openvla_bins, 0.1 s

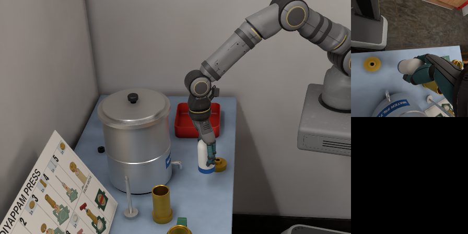R 77 86 1553, -23 51 83, 44 81 -37, 52, tips 14 37 103, 19 103 97, 4 101 103. Base. Camera 1780, -5 -85 -53

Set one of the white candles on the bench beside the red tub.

126 119 148 128 128 128 116 128 128 128 128 128 128 128 128 128 128 128 128
